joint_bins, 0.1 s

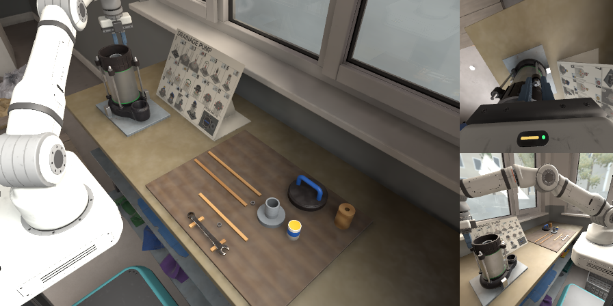R joints -48 58 45 1 76 -26, 543 549 240, 0 1 -100, 96 -26 0, 18. Torso joints 563. Base. Camera 45 -650 809, 49 55 -68, 74 -67 -1

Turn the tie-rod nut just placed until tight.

128 127 129 128 127 169 20 128 128 128 128
